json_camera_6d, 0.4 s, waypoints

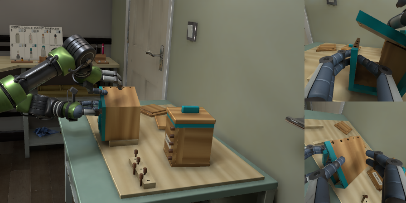R -144 -47 1143, 56 32 77, 81 -40 -43, 49, tips 0 -33 145, 12 33 146, -12 33 146. L -181 26 1235, 93 -5 37, 37 28 -89, 5, tips 0 10 142, 12 -12 145, -12 -12 145. Base. Camera 1296, 6 -96 -28
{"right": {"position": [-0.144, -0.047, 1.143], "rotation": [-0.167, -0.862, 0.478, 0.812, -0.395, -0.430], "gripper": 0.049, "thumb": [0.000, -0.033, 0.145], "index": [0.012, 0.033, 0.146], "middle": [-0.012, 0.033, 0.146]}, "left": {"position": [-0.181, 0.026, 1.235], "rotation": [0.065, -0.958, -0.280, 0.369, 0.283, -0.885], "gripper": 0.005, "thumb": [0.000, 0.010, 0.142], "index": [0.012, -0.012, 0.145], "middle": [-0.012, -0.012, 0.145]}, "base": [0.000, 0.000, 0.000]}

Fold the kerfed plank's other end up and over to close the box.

{"right": {"position": [-0.146, -0.021, 1.156], "rotation": [-0.057, -0.876, 0.479, 0.866, -0.283, -0.413], "gripper": 0.054, "thumb": [0.000, -0.038, 0.146], "index": [0.012, 0.033, 0.146], "middle": [-0.012, 0.033, 0.146]}, "left": {"position": [-0.180, 0.026, 1.234], "rotation": [0.070, -0.955, -0.287, 0.367, 0.293, -0.883], "gripper": 0.000, "thumb": [0.000, -0.007, 0.133], "index": [0.012, 0.006, 0.136], "middle": [-0.012, 0.004, 0.138]}, "base": [0.000, 0.000, 0.000]}
